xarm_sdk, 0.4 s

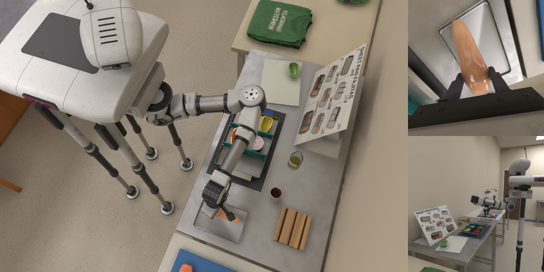R 558 -243 79, 0 0 -100, -23 -97 0, 56. Base. Camera 722 -508 1361, -23 38 -90, 93 37 -8
arm.set_servo_cartesian([557.6, -243.0, 79.4, 179.9, 0.2, -13.4])
arm.set_gripper_position(435)
base.move(0.0, 0.0, 0.0)

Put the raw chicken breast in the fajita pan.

arm.set_servo_cartesian([564.1, -200.2, 92.6, 179.7, 0.0, -45.8])
arm.set_gripper_position(390)
base.move(-0.1, 0.2, 0.0)
